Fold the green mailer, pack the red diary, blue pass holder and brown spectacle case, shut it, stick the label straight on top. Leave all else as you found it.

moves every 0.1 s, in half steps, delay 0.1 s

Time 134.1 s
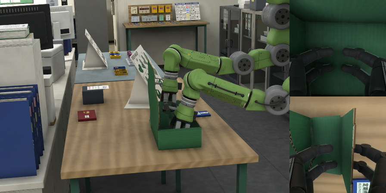C515 R516638699486599493490506599025t519485630i518526631m482525631r482491631e600589711 L521650639466594497491500600013t519515631i518486630m482485630r482514630e615608624

Rt500502500m500499499 Lr500518509
R498504499504500501500i500499499
Rt500502500
R499504497t500502500m500499500
R499504497502500501500t500502500
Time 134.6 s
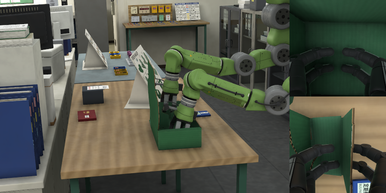C515 R516639698484599497490501600022t519488630i518526631m482526631r482496631e602590710 L521650639466594497491500600013t519515631i518486630m482485630r482514630e615608624

R499506497t500502500i500499500 Lm500486508r500519509
R499506497503500499500t500502500m500499500
R499504497503500499500t500502500i500499500
R499504497503500499500t500502500
R498506499502500501500t500502500 L504528498r500519509
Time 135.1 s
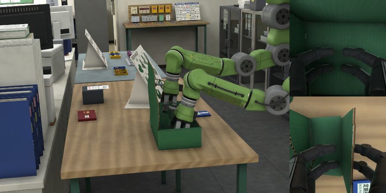C515 R516639698483598499490499600020t519491630i518527631m482526631r482496631e602590709 L521650639466594497491500600013t519515631i518486630m482485630r482514630e615608624

hold
Rt500502500 Lr500520509
R499502497 Lm500486509
R499502497501500498500t500502500
hold
Rt500502500 Lr500519509
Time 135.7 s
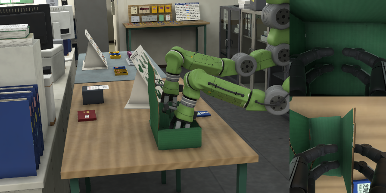C515 R516640698482598500490498600017t519494630i518527631m482526631r482496631e602590709 L521650639466594497491500600013t519515631i518486630m482485630r482515630e615608624

Rt500499501
Rt500500498i500492497m500492497r500506496
Rt500505495i500485493m500485493r500513491
Rt500510491i500478489m500478489r500518486 Lm500485508
Rt500509494r500514490
Rt500504497i500487494m500486493r500511492
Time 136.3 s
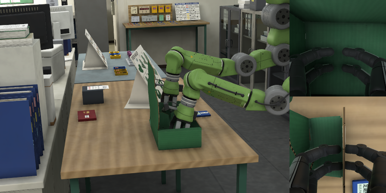C515 R516640698482598500490498600003t519499626i518518627m482518628r482503626e602590709 L521650639466594497491500600013t519515631i518486630m482485630r482516630e615608624

Rt500501500r500512492
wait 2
R500484486505500511500 Lr500518510
R501464474508498520500i500490495m500488494r500511493
R502454462510498524500t500500499i500491495m500489495r500510493
R501458457511498522500i500493495m500491495r500509493
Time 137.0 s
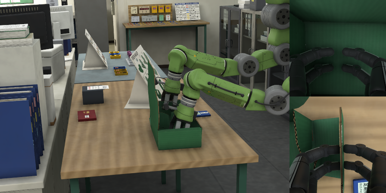C515 R516636697475597503491494599000t519500626i518516628m482518628r482502627e605591708 L521650639466594497491500600013t519515631i518486630m482484631r482515631e615608624

R502468451511498515500i500494496m500491496r500509494 Lm500486508
R501476445510498510500i500495497m500491497r500508494
R501484442511500505500m500492498r500508495 L504530498500500500500r500518509
R501492445511500502500i500496498r500507495
R499500463 Lm500487508
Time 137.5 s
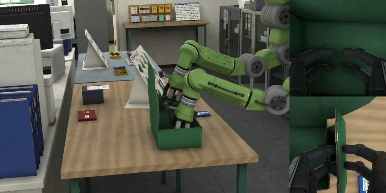C515 R517626685463592513491482598002t519498627i518516627m482520627r482503626e609590703 L521650639466594497491500600013t519515631i518486630m482484631r482515631e615608624

R497506486i500497499m500493499r500505497
R495510507t500501499i500499500m500497500r500502499
R495512518494500498500t500499500i500501500m500500501r500499500
R494512523491500499500i500501500m500501500e506502516
R495512525489500498500t500498500i500502500m500501500r500498500e506502516 Lr500518508
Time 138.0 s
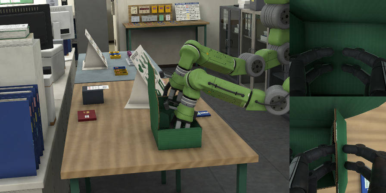C515 R517626682463592515491480598003t519497627i518516627m482520627r482502627e608590701 L521649639466594497491499600013t519515631i518486630m482484631r482515631e615608624

R496510524489500498500t500497500i500503500m500502500r500497500e504504515
R496508524491500499500t500492501i500506501m500506501r500492501e503506514
R495502528491500496500t500484502i500514502m500513508r500480503e500502514
R495500535487500494500t500485502i500516502r500480503e495498518 Lm500487507
R496494545484500491500t500489502i500515502m500508504r500484502e490488522 Le511510498
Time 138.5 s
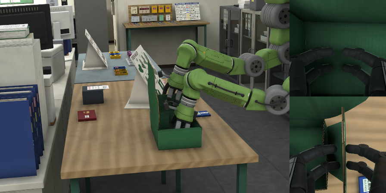C515 R517627689465594507491490599018t519489628i518523628m482526629r482494628e609590706 L521650639466594497491499600013t519515631i518486630m482485631r482516631e615608624

R495486553482500488500i500505501m500501498r500491501
R494466554489500485500t500498501i500499501m500498496r500496501
R494452559494502484500t500502501i500493501r500501501 Lr500517508
R491470566488500489500i500489500m500493499
R491500574478500497500i500487500m500489500 Lm500488507
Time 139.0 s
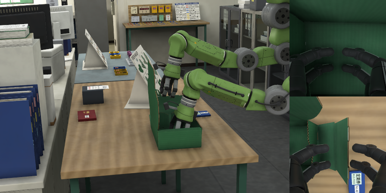C515 R516622700475597496490502599041t519478630i518534631m482532631r482478630e603584712 L521650639466594497491499600013t519515631i518486630m482485631r482515631e615608624

R490522578471500500500t500498499i500499499m500497499r500502499
R491536576467502502500t500502498i500496498m500495498r500508497
R493560560472502502500t499500500i500496500m500497500r500500499
R494576540478500500500t500498499i500495499m500496499r500502499
R496554519488500499500t500502499i500490497m500490498r500505498 Lr500517507
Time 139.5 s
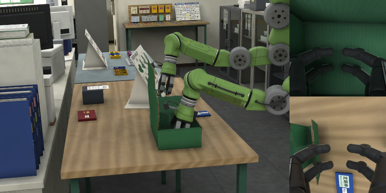C515 R514627721477593471491528596027t519480630i518524630m482524629r482484629e601586723 L521650639466594497491500600013t519515631i518486630m482485631r482515631e615608624

Rt500500501i500498501m500498501r500497502
Rt500503499i500496499m500497499r500502499
R499500497t500499501i500503502m500502502r500495502
R498506496 Lr500516508
R497534491497500501500t500499501e501524498 Le512508496
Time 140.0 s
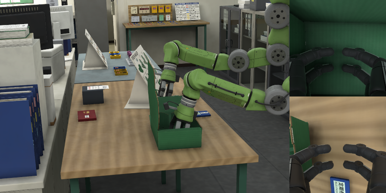C515 R514634723477591466491533594021t519481630i518518629m482518629r482484629e601589725 L521650639466594497491500600013t519515631i518486630m482485631r482516631e615608624

R497560483494500501500t500499501i500502501m500502501r500497501
R498558474494500498500m500502500
R499538466496500499500t500499500 Lr500515508
R504518459494500501500
R505506457494500501500t500498500i500502500m500502500r500498500
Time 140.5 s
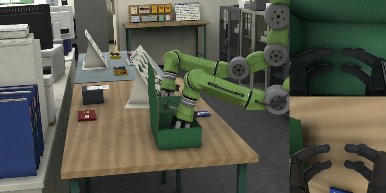C515 R513645718478590462491537593025t519479631i518520631m482521631r482479631e601599724 L521650639466594497491500600013t519515631i518486630m482485631r482516631e615608624

R502494458496500499500t500495500i500506500m500505500r500495500
R501486460496500499500t500498500i500503500m500502500r500497500
R500476464t500494500i500507500m500507500r500492500
R501470467t500499500i500501500m500501500r500496500 Lr500514508
R502468470t500493501i500506500m500507500r500490500
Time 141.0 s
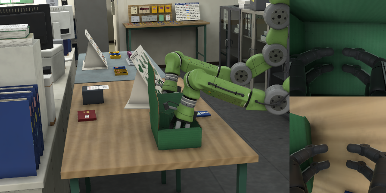C515 R514642707477588459491540591033t519475631i518525631m482525631r482475631e603604721 L521650639466594497491500600013t519515631i518486630m482485631r482516631e615608624

R501472467503500499500i500505500r500491500
R502474462t500495500
R501478460503500499500r500494499 Lm500489507
R502486458503500499500t500500499
R503494456r500498500
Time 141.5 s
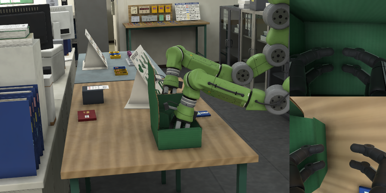C515 R515635698477589461491538592047t519468631i518531631m482531631r482466630e602602717 L521650639466594497491500600013t519515631i518486630m482484631r482516631e615608624

R504500455r500499500
R504502455r500500501
R504502455r500501501 Lr500513508
R506504453
R506506448
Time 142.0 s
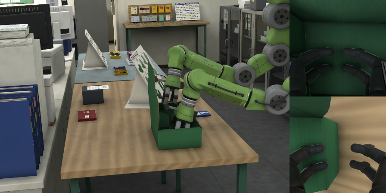C515 R516633688477589461491538592047t519469630i518531631m482531631r482472627e603603714 L521650639466594497491500600013t519515631i518486630m482484631r482515631e615608624

R508508442501500498500r500484508
R507512444507500500500r500476511 Lm500492507
R505516450512500501500r500469513 Lm500496507
R503528461522500500500r500462515 Lm500499506
R498542482534502504500r500467510 L504532498m500501505
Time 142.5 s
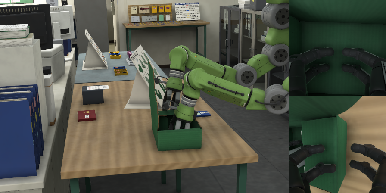C515 R518633677477590464490535593047t519469630i518532631m482531631r482480625e603603710 L521649639466594496491501600013t519515631i518486630m482477632r482516632e615608624

R493534495534504511500r500483502 Lm500501505r500511506
R493534503530504516500r500494500 Lm500501505r500509506
R491534503527502521500r500511498 Lm500502505r500508506
R487532501522502525500r500518497 Lm500503504r500507505
R491522499513502516500t500500502r500518497 Lm500504504r500506505
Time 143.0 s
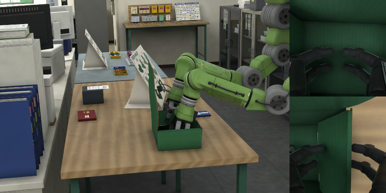C515 R517642675467594491490506599047t519469630i518532631m482531631r482450634e607605704 L521649639466594497491500600013t519515631i518486630m482480632r482519632e615608624

Rt500499503i500499500m500498500r500510501e507526497 Lm500504503r500505504
R496502502501500503500t500503501i500494498m500493498r500512500e498520499 Lm500505503r500504504e511508498
Rt500504499i500492497m500492497r500512499 Lm500506502r500503504
Rt500505497i500492497m500492497r500512497 Lm500506502r500502504
Rt500498499i500504501m500505501r500501497 Lm500506502r500502504
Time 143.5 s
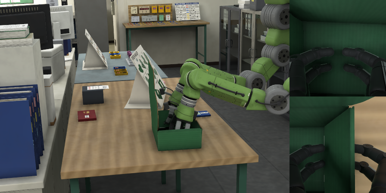C515 R516645675459591496491500600041t519471632i518528630m482527629r482468633e610610704 L521649639466594497491500600013t519515631i518486630m482482632r482519632e615607624

Ri500507502m500508503r500499497 Lm500504502r500502504
Ri500508502r500498497
Ri500503501m500503501 Lr500502504
Lm500501502
Ri500499500 Lm500500502
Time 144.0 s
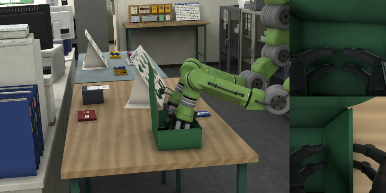C515 R515645675459591496491500600047t519469631i518532631m482532631r482467630e610610704 L521650639466594497491500600013t519515631i518486630m482487631r482517631e615607624

Rt500501500i500498500m500498500 Lr500501504
R498502503501500503500t500507500i500492500m500493500r500501501 Lm500499503
R497502505499500504500t500511500i500488500m500489500 Lm500499503
R495502504500500507500t500511500i500488500m500488500 Lm500499503
R495502504500500507500t500508500i500488500m500487500r500502500 Lm500498503r500501505
R495502504499502509500t500499498i500498498m500498498r500506499
